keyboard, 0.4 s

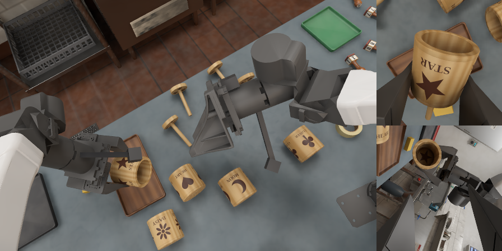R -44 458 153, -94 21 -26, 1 -76 -65, 75. L -205 530 123, 22 97 4, -19 9 -98, 64. Camera 643, -12 92 38, 99 13 0

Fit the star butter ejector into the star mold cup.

R> x1 L> a11 f14 w7 i1 e15 j5 x10
